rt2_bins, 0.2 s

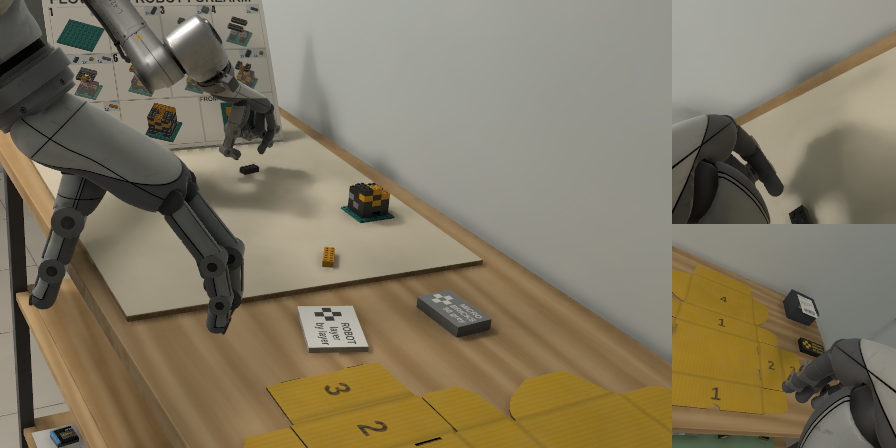R 492 -399 280, 0 0 -100, 100 0 0, 104, tips 9 -10 133, 25 112 135, 7 113 135, -11 113 131. L 485 597 42, 1 1 -100, -70 -72 -2, 24, tips 15 -22 122, 17 -78 124, 7 -47 80, -11 -44 71. Base. Camera 619 -997 598, 2 92 -39, 100 2 8

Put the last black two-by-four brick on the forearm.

0 128 128 128 128 128 128 0 128 128 128 128 128 128 128 128 128 128 128 128 128 129 125 128 128 128 195 128 128 128 128 128 128 128 128 128 128 128 128 128 128 128
